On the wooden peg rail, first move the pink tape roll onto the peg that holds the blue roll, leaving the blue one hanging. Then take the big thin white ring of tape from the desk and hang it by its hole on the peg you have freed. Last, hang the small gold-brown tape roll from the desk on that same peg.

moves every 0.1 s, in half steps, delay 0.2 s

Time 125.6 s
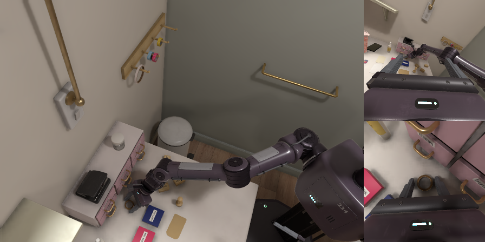C555 R465815356447580473455500589053e569727361 L582723301418507557551462578110e674781248

R502498502500500500497
hold
R504498501500500500497
hold
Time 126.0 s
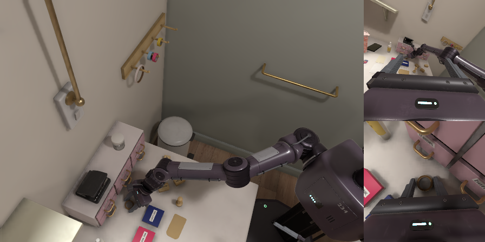C555 R465815356447580473455500589047e569727361 L582723301418507557551462578110e674781248

R502496500500500502497
hold
R502498500500500500497
hold
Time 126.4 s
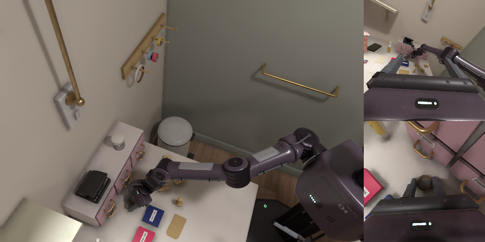C555 R465815356446580473455500589041e569727361 L582723301418507557551462578110e674781248

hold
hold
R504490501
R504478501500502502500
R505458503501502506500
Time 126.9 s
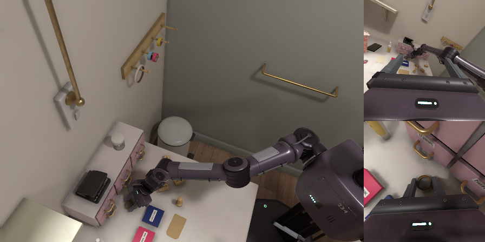C555 R465815356447580473455500589040e569727361 L582723301418507557551462578110e674781248

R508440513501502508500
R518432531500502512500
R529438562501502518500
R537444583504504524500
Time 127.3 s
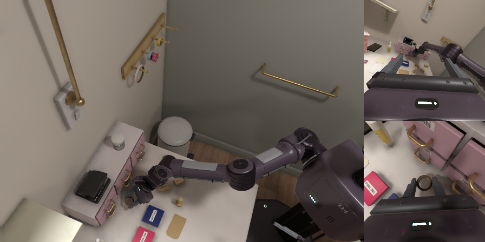C555 R466805358442577474456497590041e572721356 L582723301418507557551462578110e674781248

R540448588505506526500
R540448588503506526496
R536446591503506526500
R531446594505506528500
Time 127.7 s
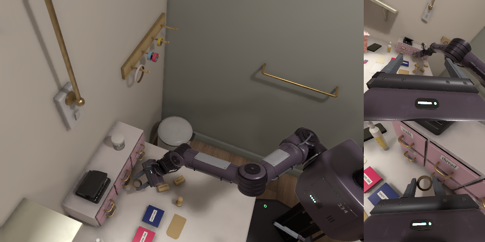C555 R474793375429567478460488591041e577713348 L582723301418507557551462578110e674781248

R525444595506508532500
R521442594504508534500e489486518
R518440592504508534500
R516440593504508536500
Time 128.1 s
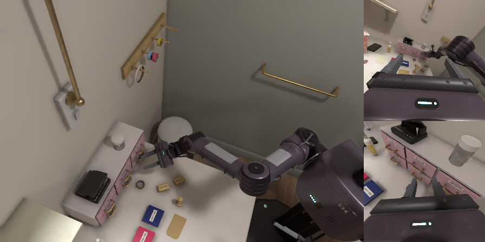C555 R480780396414549484469476592038e578710348 L582723301418507557551462578110e674781248

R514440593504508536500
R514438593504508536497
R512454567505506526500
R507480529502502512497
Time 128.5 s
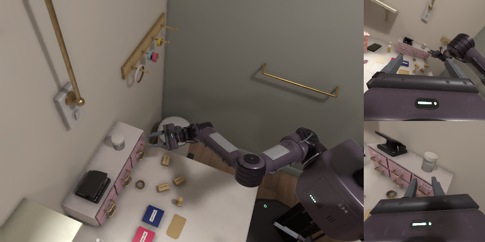C555 R484766419403522492484465593034e573707357 L582723301418507557551462578110e674781248

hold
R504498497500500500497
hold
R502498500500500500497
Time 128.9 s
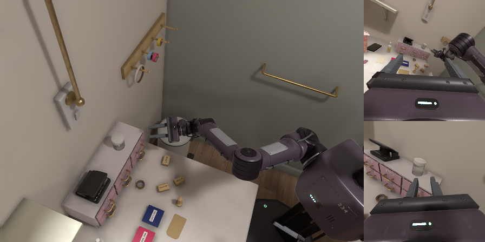C555 R485763422402517493487464592028e572707359 L582723302418507557551462578110e674781248

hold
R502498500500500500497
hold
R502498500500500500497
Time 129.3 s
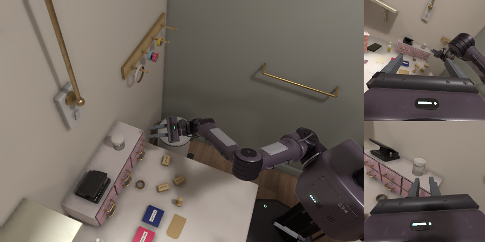C555 R485763422402517493487464592022e572707359 L582723302418507557551462578110e674781248

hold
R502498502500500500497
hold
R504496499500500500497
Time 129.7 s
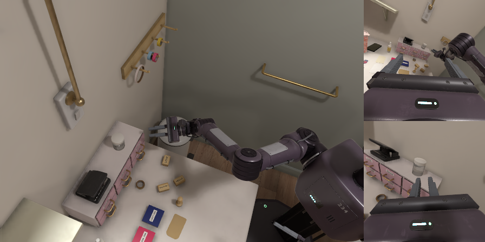C555 R485764422402518493487464592016e572707359 L582723302418507557551462578110e674781248

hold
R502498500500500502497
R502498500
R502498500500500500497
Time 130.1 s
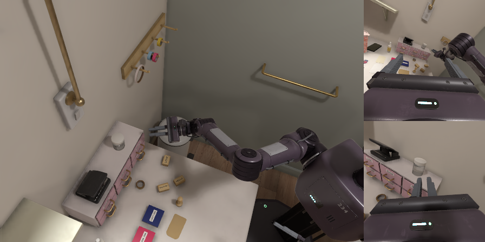C555 R485763422402518493487464592010e572707359 L582723302418507557551462578110e674781248

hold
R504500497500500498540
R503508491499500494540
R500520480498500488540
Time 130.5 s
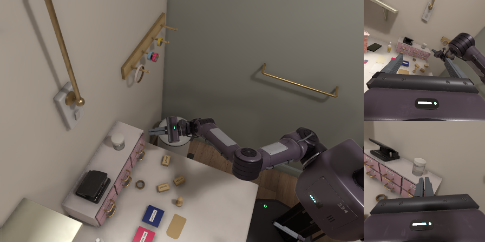C555 R485764422402517493487464592003e572706359 L582723302418507557551462578110e674781248

R498534464495500481540
R495548450494502475540
R496556444493502471527
R498556441492502467500
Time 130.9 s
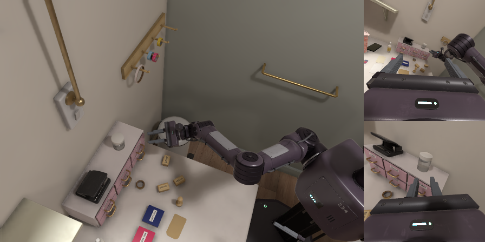C555 R484772415405531493483469594043e574708355 L582723302418507557551462578110e674781248

R498558441492502467500
R498560441492502467500
R498560441492500467500
R498558441492500467500
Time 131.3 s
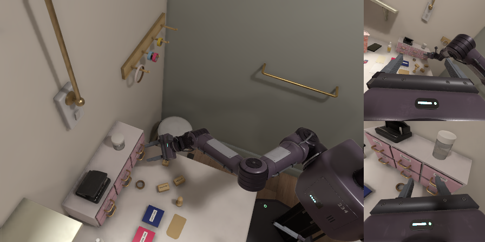C555 R483783404414550491478479595056e577708351 L582723301418507557551462578110e674781248

R498558441492502467500e497504505
R500556441492502469500
R498552445492502469500
R500548451495500472500
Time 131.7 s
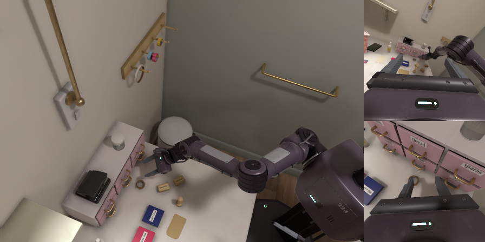C555 R481797390429569488475491596056e577710350 L582723301418507557551462578110e674781248

R502532465497500480500
R502518479496500489500
R503506491
hold
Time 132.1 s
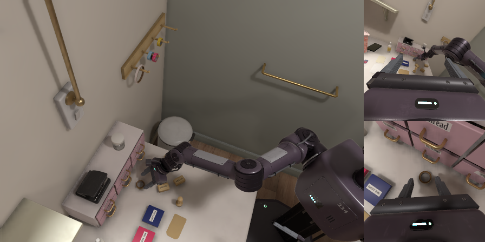C555 R481806381442581486475499597056e575713352 L582723301418507557551462578110e674781248

R502498502500500500500
hold
R500500500
R494508499
R486516500
R480526502
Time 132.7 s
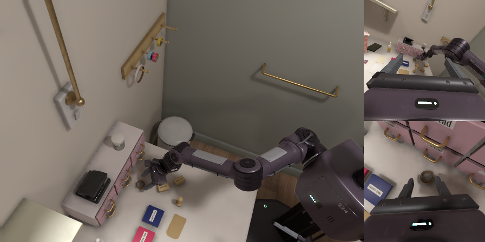C555 R480807380443581485475500597056e574714353 L582723301418507557551462578110e674781248

R480530502
R486526500
R494516499
R500506498
